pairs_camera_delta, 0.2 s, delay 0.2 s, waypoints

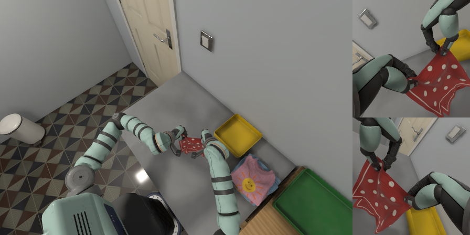R 129 110 812, -4 39 92, 1 -92 39, 0, tips 14 37 102, 14 49 105, 4 45 104. L 40 97 829, 36 43 83, -41 87 -27, 0, tips 11 -36 103, 17 -46 105, 2 -45 104. Base. Camera 983, -11 -47 -88

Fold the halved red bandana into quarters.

R: position x=+2 y=+0 z=+0 rotation rx=-0.1 ry=+0.2 rz=+0.1 thumb thumb_x=+2 thumb_y=+18 thumb_z=-10 index index_x=+3 index_y=-18 index_z=-8 middle middle_x=+0 middle_y=-7 middle_z=-3 | L: position x=-2 y=-1 z=+1 rotation rx=-0.1 ry=-0.1 rz=+0.1 thumb thumb_x=+5 thumb_y=-21 thumb_z=-11 index index_x=-1 index_y=+17 index_z=-8 middle middle_x=+2 middle_y=+7 middle_z=-4
